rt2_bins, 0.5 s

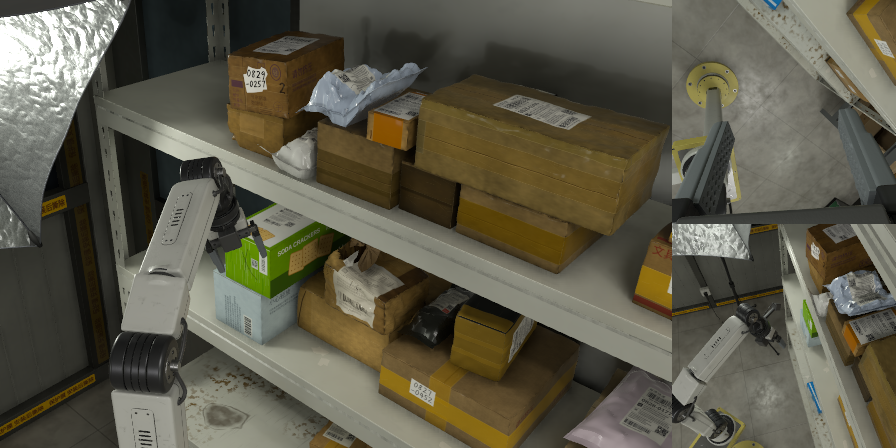R 444 -113 1420, 16 -30 -94, 12 -94 32, 68. Camera -692 -165 2135, 87 -9 -49, -8 -100 3

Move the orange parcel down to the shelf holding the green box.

0 115 75 178 63 105 160 0
